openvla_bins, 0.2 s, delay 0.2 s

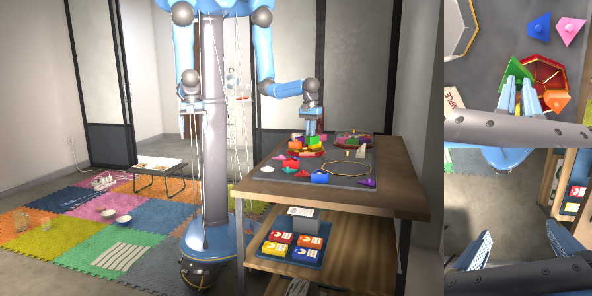R -122 -77 1395, 5 97 23, 99 -2 -16, 94. L 419 -71 1519, 5 97 24, -73 -13 68, 13. Base. Camera 1268, -5 -97 -25

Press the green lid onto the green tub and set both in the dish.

128 128 128 128 128 128 255 127 127 135 132 180 141 0 128 128 128
